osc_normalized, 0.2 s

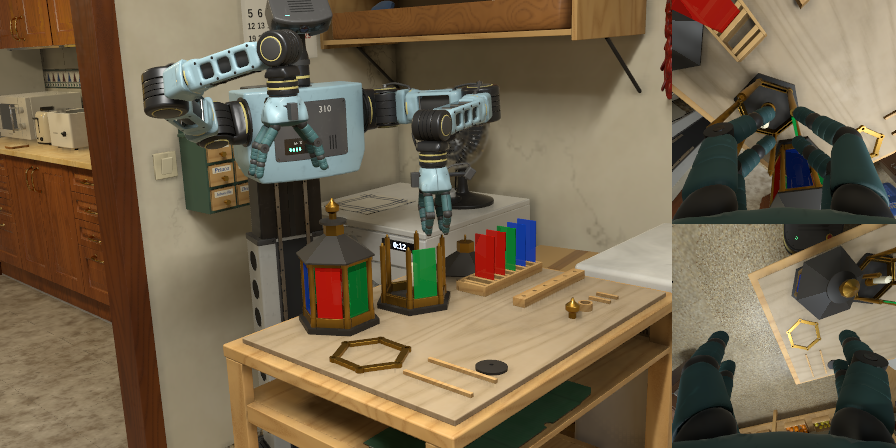R 524 -221 373, 0 0 -100, 0 100 0, 112, tips 19 -66 131, 19 66 131, -19 66 131, -19 -66 131. L 495 120 194, 1 0 -100, 94 -34 1, 18, tips 19 17 131, 19 -17 131, -19 -18 131, -19 17 131. Base. Camera 1912 -742 616, -89 39 -24, 42 91 -6

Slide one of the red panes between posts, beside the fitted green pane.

[-0.001, 0.004, 0.001, 0.000, 0.000, 0.000, -1.00, 0.000, 0.000, 0.000, 0.000, 0.000, 0.000, 0.000, 0.000, 0.000, 0.000, 0.000, 0.000, -0.109, 0.359, -0.025, -0.002, -0.003, -0.484, 0.67, 0.000, 0.000, 0.000, 0.000, 0.000, 0.000, 0.000, 0.000, 0.000, 0.000, 0.000, 0.000, 0.000, 0.000, 0.000]
